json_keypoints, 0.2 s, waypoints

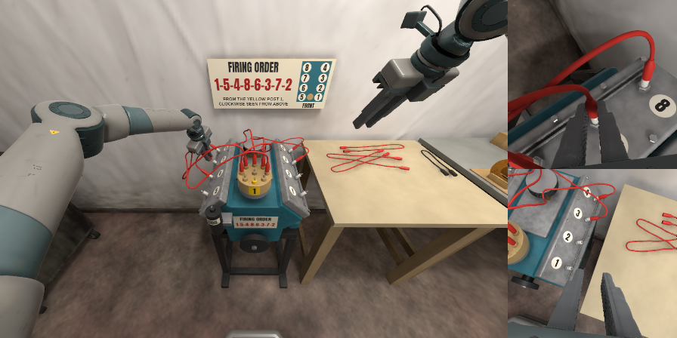R 578 -300 367, 46 10 -88, 20 -98 0, 25. L 854 229 48, 35 -6 -93, 87 -36 35, 14. Base. Head 0 40. Camera 141 -1 573, 76 0 -65, 0 -100 0
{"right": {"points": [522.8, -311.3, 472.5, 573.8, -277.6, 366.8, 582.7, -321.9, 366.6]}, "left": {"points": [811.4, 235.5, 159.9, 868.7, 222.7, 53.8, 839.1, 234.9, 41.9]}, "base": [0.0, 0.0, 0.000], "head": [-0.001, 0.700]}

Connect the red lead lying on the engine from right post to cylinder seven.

{"right": {"points": [522.8, -311.2, 472.5, 573.8, -277.5, 366.8, 582.7, -321.8, 366.6]}, "left": {"points": [811.4, 225.6, 147.7, 862.0, 212.4, 39.2, 844.6, 219.6, 32.1]}, "base": [0.1, -0.2, 0.000], "head": [0.000, 0.699]}
